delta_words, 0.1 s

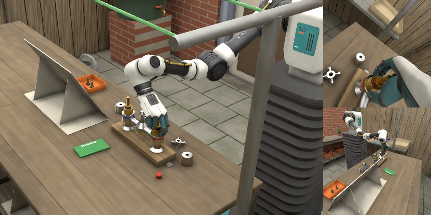R 2 831 1247, 0 100 0, 59 0 -81, 40, tips 15 19 124, 24 74 125, 6 74 126, -10 40 66, -21 39 59. Base. Camera 949, 1 51 86, 100 -2 0

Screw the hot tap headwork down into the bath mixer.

R up 1 ccw 14 close 17t500510500i500489500m500494500r500500499l500500500 B500500500
